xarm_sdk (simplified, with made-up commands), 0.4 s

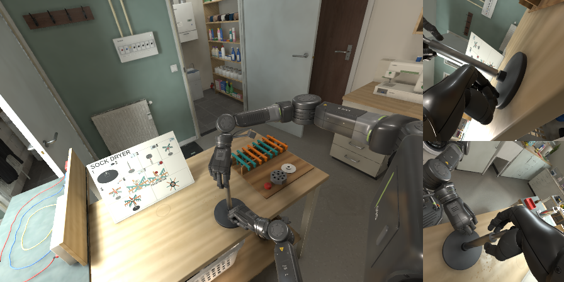R 494 -66 203, 1 0 -100, -27 96 0, 26, tips 15 27 124, 24 67 126, 6 67 125, -10 40 66, -22 39 60. L 459 -27 22, 64 23 -74, -75 41 -52, 0, tips 21 -44 80, 17 -48 125, 6 -43 75, -10 -40 66, -22 -38 60. Base. Camera 168 351 758, 55 -62 -56, -81 -57 -15
right.set_servo_cartesian([494.3, -66.3, 203.1, -179.9, 0.4, -164.5])
right.set_gripper_position(226)
right.move_thumb(15.5, 26.6, 124.0)
right.move_index(23.7, 66.8, 125.6)
right.move_middle(6.0, 67.4, 125.1)
right.move_ring(-10.1, 39.9, 66.0)
right.move_little(-21.7, 38.7, 59.8)
left.set_servo_cartesian([459.2, -27.2, 22.2, -144.9, 25.6, -101.9])
left.set_gripper_position(0)
left.move_thumb(21.4, -44.4, 80.3)
left.move_index(17.2, -48.5, 124.7)
left.move_middle(5.8, -43.3, 74.8)
left.move_ring(-9.9, -40.0, 66.2)
left.move_little(-22.3, -38.4, 59.6)
base.move(0.0, 0.0, 0.0)

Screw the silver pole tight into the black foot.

right.set_servo_cartesian([496.5, -67.4, 201.5, -179.9, 0.3, -164.5])
right.set_gripper_position(221)
right.move_thumb(15.4, 26.7, 124.0)
right.move_index(23.7, 66.2, 125.5)
right.move_middle(6.0, 67.0, 125.0)
right.move_ring(-10.2, 40.1, 65.5)
right.move_little(-21.4, 38.6, 59.8)
left.set_servo_cartesian([458.3, -27.0, 11.6, -146.2, 25.6, -102.6])
left.move_thumb(21.4, -44.5, 80.4)
left.move_index(19.1, -38.4, 120.7)
left.move_middle(5.7, -43.3, 75.6)
left.move_ring(-10.1, -40.2, 65.9)
left.move_little(-22.3, -38.4, 59.5)
base.move(-0.2, -0.1, 0.0)
